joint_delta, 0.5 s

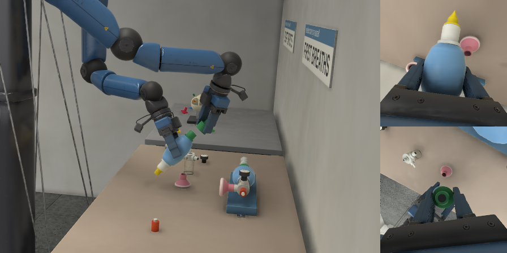R joints -24 45 44 15 -103 160, 555 52 223, -33 13 -94, 65 -68 -32, 39. L joints -28 -6 96 -7 -58 39, 479 31 124, 52 -16 -84, -9 97 -24, 74. Torso joints 845. Base. Camera 954 -1593 589, -26 94 -21, 96 27 6

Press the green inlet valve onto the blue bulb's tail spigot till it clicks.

R490492501506496500487 L501499501499503496485 B500500500
